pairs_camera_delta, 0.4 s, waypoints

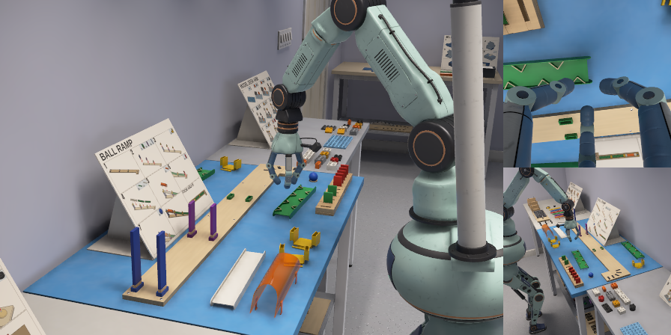R 101 40 1759, -1 96 29, -83 15 -53, 34, tips 0 -26 147, 22 13 146, -22 13 146. Base. Camera 679, 2 -95 -30

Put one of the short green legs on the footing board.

position x=+104 y=-7 z=+92 rotation rx=+0.7 ry=-24.6 rz=-7.4 grip=-1 index index_x=+0 index_y=+0 index_z=+0 middle middle_x=-1 middle_y=+0 middle_z=+0 | base forward=+0 left=+0 turn_left=+0.0
